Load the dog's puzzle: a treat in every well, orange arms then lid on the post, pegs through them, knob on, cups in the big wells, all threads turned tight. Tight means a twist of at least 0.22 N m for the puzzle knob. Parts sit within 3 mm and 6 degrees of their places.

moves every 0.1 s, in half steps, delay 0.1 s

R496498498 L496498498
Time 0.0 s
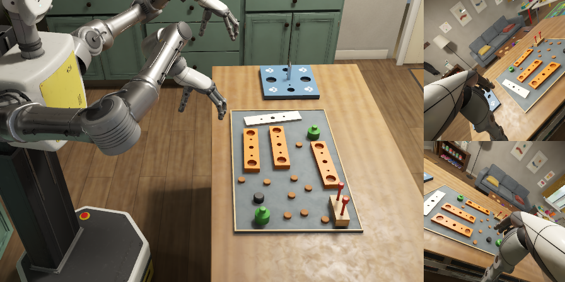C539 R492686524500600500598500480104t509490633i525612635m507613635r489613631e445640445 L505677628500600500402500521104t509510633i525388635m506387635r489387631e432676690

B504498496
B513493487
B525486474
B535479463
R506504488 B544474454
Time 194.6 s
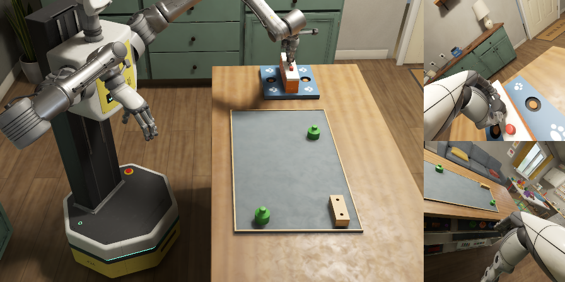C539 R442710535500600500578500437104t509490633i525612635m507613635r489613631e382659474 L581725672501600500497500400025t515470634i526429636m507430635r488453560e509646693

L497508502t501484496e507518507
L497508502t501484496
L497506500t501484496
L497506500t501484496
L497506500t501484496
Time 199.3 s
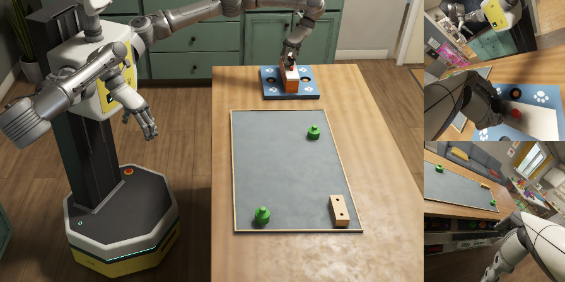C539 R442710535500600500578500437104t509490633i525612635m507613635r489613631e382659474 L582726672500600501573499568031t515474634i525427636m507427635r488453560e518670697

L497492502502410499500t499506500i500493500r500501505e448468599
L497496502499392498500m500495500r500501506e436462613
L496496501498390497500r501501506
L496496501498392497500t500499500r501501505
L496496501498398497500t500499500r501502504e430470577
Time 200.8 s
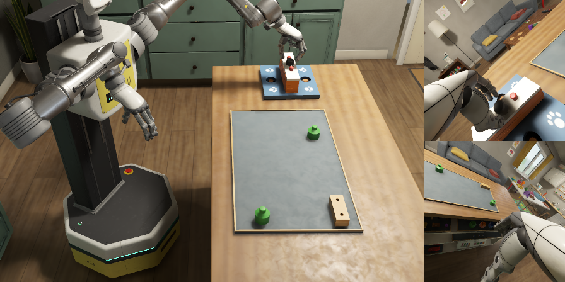C539 R442710535500600500578500437104t509490633i525612635m507613635r489613631e382659474 L581725673499600501400499502044t514479634i525419635m507419635r490456571e492656731

L499496498502392496500
L498494497502390496500
L499496498503390498500e560476395
L499498498503390500500
L499496498503390500500
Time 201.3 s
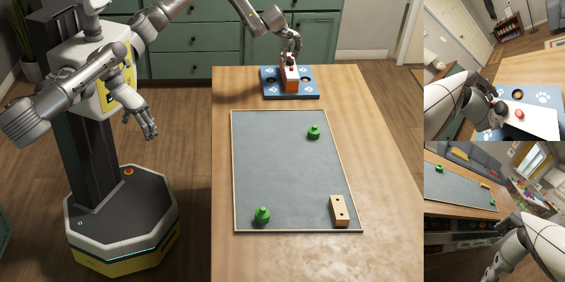C539 R442710535500600500578500437104t509490633i525612635m507613635r489613631e382659474 L582725673500600500441500420044t514479634i525419635m507419635r490456571e505651710

L498496497503390498500e550504391
L497496500503390498500
L497496500504390499500
L497498500503390500500e539532403
L498498497502406499500e530522407
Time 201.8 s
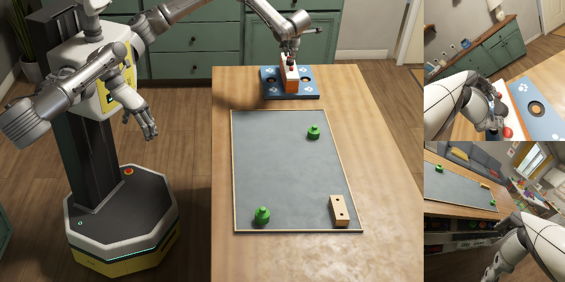C539 R442710535500600500578500437104t509490633i525612635m507613635r489613631e382659474 L581725673500600501532501405044t514479634i525419635m507419635r490456571e515654687

L498498497502446499500
L497496500
hold
hold
hold
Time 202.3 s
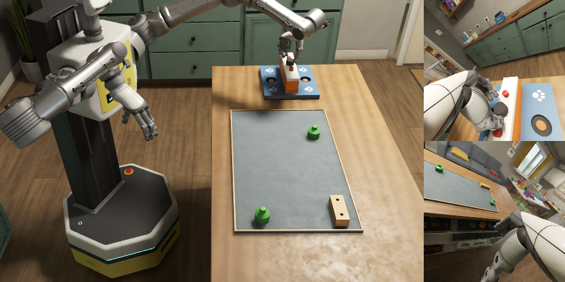C539 R442710535500600500578500437104t509490633i525612635m507613635r489613631e382659474 L581725672500600502562501421044t514479634i525419635m507419635r490456571e517655681

L499510498498500501500t500498500i500501500
L499520498496500501500t501495500i500505500m500504500
L500518500t501492500i500508500m500507500
Lt501495500i500510500m500510500
Lt501495500i500505500m500504500
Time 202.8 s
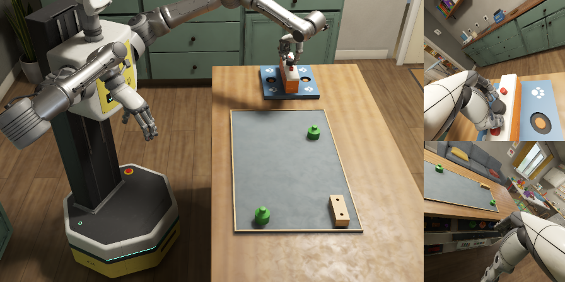C539 R442710535500600500578500437104t509490633i525612635m507613635r489613631e382659474 L582728672500600500562500421033t515473634i525425636m507424635r490456571e517657681

L497496500500508500500t500501500m500505500
L497498500500542500500t500496499i500502499m500501499
L497498500500582500500t501490498i499505499m500503499r500500497e477466546
L497498502499604498500t501485497i499508498m500506498
L496496501499608498500t501486496m500506498r500500497
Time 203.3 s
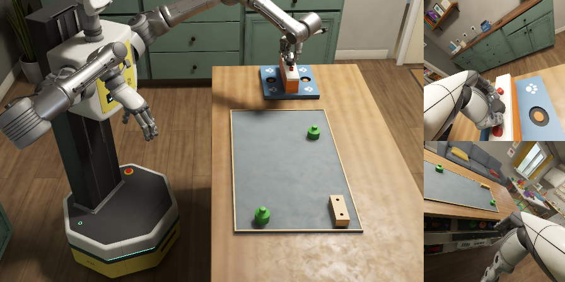C539 R442710535500600500578500437104t509490633i525612635m507613635r489613631e382659474 L582728672499600500528500404027t515471634i525428636m507428635r490456570e513652690

L496498501499608498500t501486496i499508498m500507498r500500497
L497496502499608498500t501486496r500500497e462506601
L497496502497610500500t501486497r500500497
L497496502497610500500t501486497r500500497
L498496501499610498500t501486496r500499497
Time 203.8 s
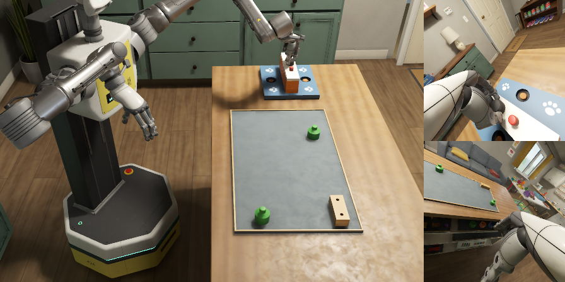C539 R442710535500600500578500437104t509490633i525612635m507613635r489613631e382659474 L582728672499600500430500429026t515471634i525429635m507428635r490456565e503652715

L498496501499608498500t501486496r500499497e449520586
L498496501497606500500t501486496r500499497
L498496501497604500500t501486496
L498496501497600500500t501486496r499499498
L498496501497594500500t500486496r499498499
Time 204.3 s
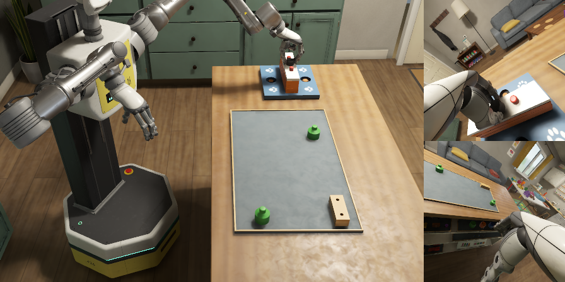C539 R442710535500600500578500437104t509490633i525612635m507613635r489613631e382659474 L582728672499600501400499505026t515471634i525429635m507428635r490455561e491657733

L498496501496586501500t500486496
L498496501497580500500t500486497e502498496
L498496501497578500500t500486497
L498496501500580500500t500486497
L498498501498584501500t500486496
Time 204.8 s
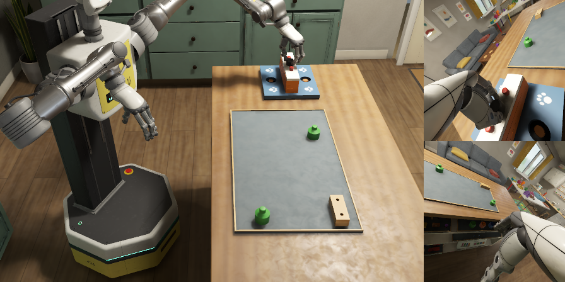C539 R442710535500600500578500437104t509490633i525612635m507613635r489613631e382659474 L582728672500600500430500571026t515471634i525429635m507429635r489453560e491658733

L500496500498590501500t500486496
L499496498498594501500t500486496e563522437
L499496498500600503500t500486496
L499496498501604502500t500486496
L499496498501606502500t500486496
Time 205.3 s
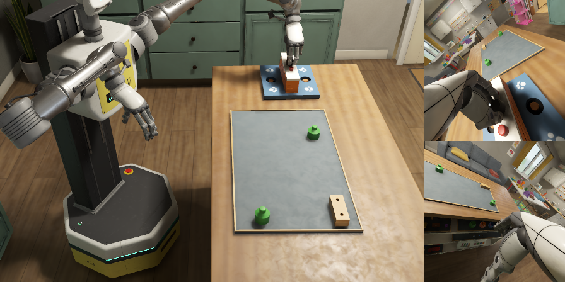C539 R442710535500600500578500437104t509490633i525612635m507613635r489613631e382659474 L582728672501600500505500600026t515471634i526429635m507429635r489453560e506665718

L499496498501610502500t500486496e578542365
L496498498502602503500t500486497
L495496496502568503500t500487497i499508498
Lt500487497
Lt500486496
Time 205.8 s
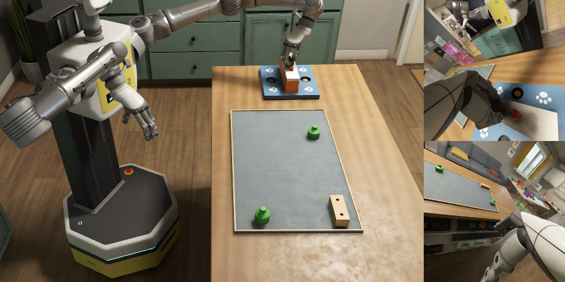C539 R442710535500600500578500437104t509490633i525612635m507613635r489613631e382659474 L582728672500600498573501569026t515471634i526429635m507429635r489453560e518672696

Lt500486496
Lt500489497i499505498m500505498
L495494496503500500500t500496499i500502499m500502499
L495490496504500499500t500501500i500499500m500499500
hold
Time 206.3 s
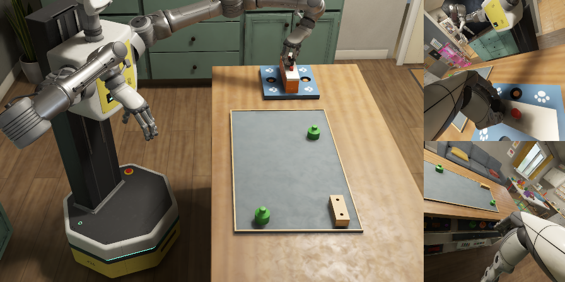C539 R442710535500600500578500437104t509490633i525612635m507613635r489613631e382659474 L582728672500600500573500568027t515472634i526429635m507428635r489453560e519672696

L495490496i500499500m500499500
L496484498t500499500i500499500m500499500
L496478498500494500500t500501500i500497500m500496500
L497482500502458499500t499505500i500493500m500493500r500501503
L496492501502418499500t499506500i500493500m500493500r500503506e458468592
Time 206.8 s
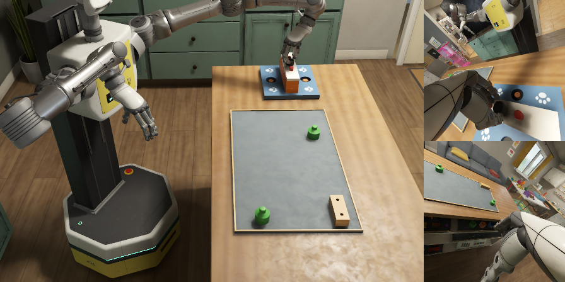C539 R442710535500600500578500437104t509490633i525612635m507613635r489613631e382659474 L582725671500600501570499571032t515474634i526426635m507425635r489453560e517670699

L495496506499396498500r501503507e437458614
L495496503498390497500r501502507e428460613
L496496501498392497500r500501505
L496496498498396497500
L497498500499402496500r500500502e432472566
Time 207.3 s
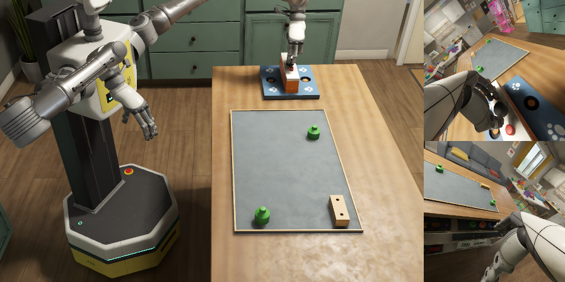C539 R442710535500600500578500437104t509490633i525612635m507613635r489613631e382659474 L582725672499600503488497599043t514479634i526420635m507419635r489457570e500660725

L496498501498408494500
L494496499498412494500
L496496498498416497500
L497496495498420497500
L498498497499422496500
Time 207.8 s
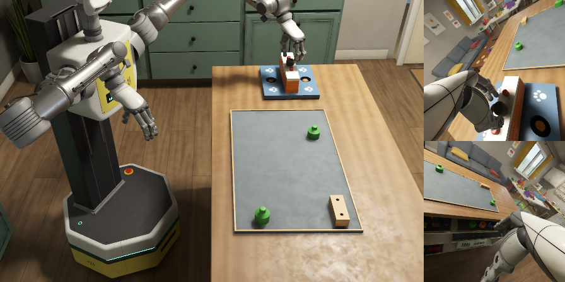C539 R442710535500600500578500437104t509490633i525612635m507613635r489613631e382659474 L582724672498600502421498562043t514479634i526420635m507419635r489457571e489657734

L496500498499418496500
L497498500500412497500
L497498500500402497500
L498498497502398496500
L499498498502394496500
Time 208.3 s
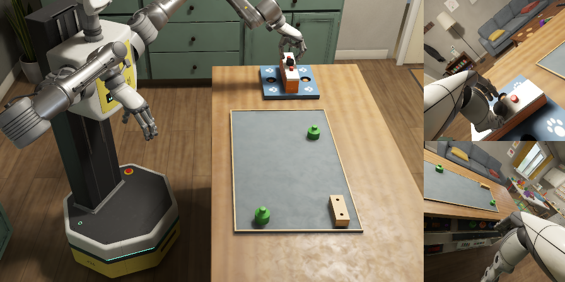C539 R442710535500600500578500437104t509490633i525612635m507613635r489613631e382659474 L581725672499600500401499488043t514479634i526420635m507419635r489457571e494656729

L499498498503392498500e559476411
L499498498504390499500
L499496498504390499500e558482392
L497498500503390500500
L497496500502390499500e550498391
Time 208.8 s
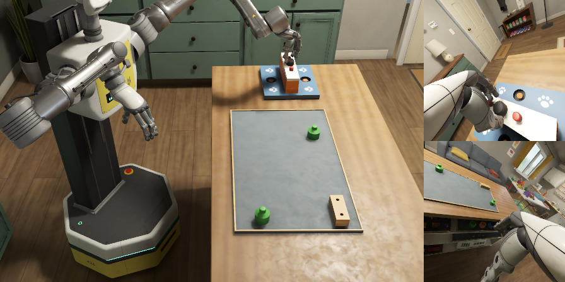C539 R442710535500600500578500437104t509490633i525612635m507613635r489613631e382659474 L582725672500600500452500412043t514479634i526420635m507419635r489457571e507651707

L497498500503390500500e544502387
L497496500504390499500
L497496500503390500500
L497498500503398500500e534536409
L497500500501434502500
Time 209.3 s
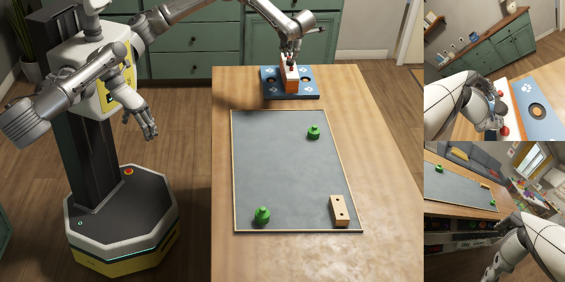C539 R442710535500600500578500437104t509490633i525612635m507613635r489613631e382659474 L582724672500600500545500411043t514479634i526420635m507419635r489457571e516655684

hold
L494498502500494500500
hold
L498498501
hold
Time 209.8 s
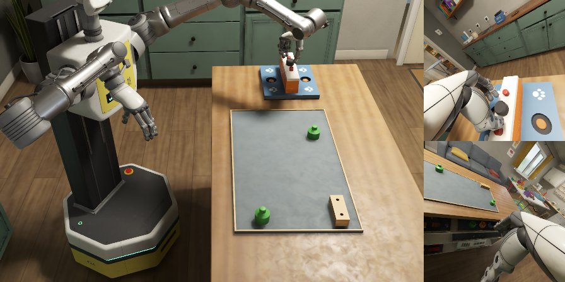C539 R442710535500600500578500437104t509490633i525612635m507613635r489613631e382659474 L581724671500600501562501422043t514479634i526420635m507419635r489457571e517656681

hold
hold
hold
L497496502
hold
L497498502
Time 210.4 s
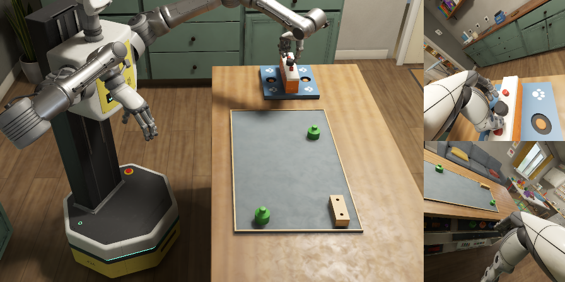C539 R442710535500600500578500437104t509490633i525612635m507613635r489613631e382659474 L582724672500600501562501421043t514479634i526420635m507419635r489457571e517656681

hold
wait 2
L498510501t501496500i499504500m500503500
L498522501t501493500i499507500m500507500
L497520502t502490500i500510500m500510500
Lt501495500i500505500m500505500
